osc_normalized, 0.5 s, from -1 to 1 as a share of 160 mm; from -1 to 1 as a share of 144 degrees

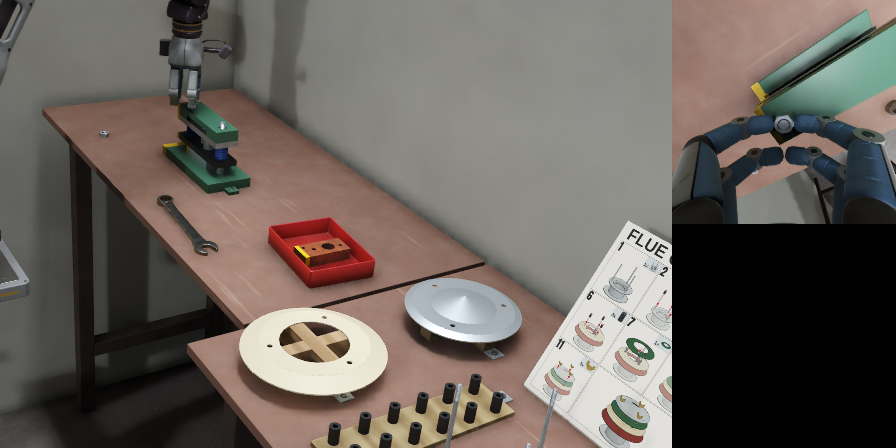R 826 199 978, 0 0 -100, -51 -86 0, 19, tips 19 -17 130, 18 18 131, -18 8 127, -18 -9 127. Camera 25 -1435 1650, 54 71 -45, 83 -55 10

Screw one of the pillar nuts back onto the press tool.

[0.009, -0.114, 0.003, 0.000, -0.001, 0.424, 0.54, 0.000, -0.020, 0.000, 0.000, 0.024, 0.000, 0.000, 0.060, 0.012, 0.000, -0.065, 0.015]
